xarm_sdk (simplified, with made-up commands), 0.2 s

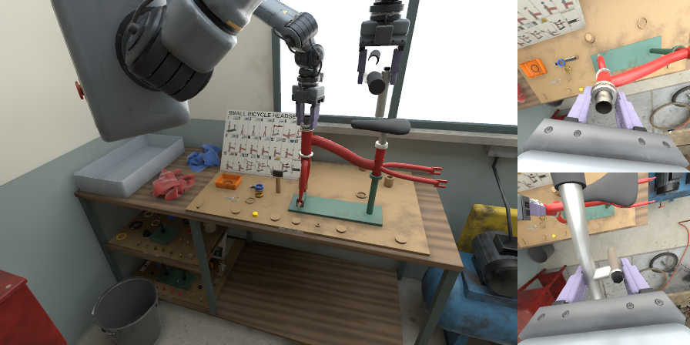R 514 -240 539, 0 0 -100, 64 -77 0, 61. L 507 1 359, -1 0 -100, 25 -97 0, 44. Base. Camera -79 -694 698, 42 75 -50, 85 -52 -6
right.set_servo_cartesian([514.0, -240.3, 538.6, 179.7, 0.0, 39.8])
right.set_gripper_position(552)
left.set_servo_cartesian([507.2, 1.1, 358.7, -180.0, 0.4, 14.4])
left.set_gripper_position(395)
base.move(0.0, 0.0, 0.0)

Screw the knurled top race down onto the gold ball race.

right.set_servo_cartesian([514.8, -240.3, 540.7, 179.8, 0.0, 39.9])
right.set_gripper_position(461)
left.set_servo_cartesian([509.8, 2.0, 358.7, -180.2, 0.0, -11.1])
left.set_gripper_position(305)
base.move(0.2, 0.2, 0.0)
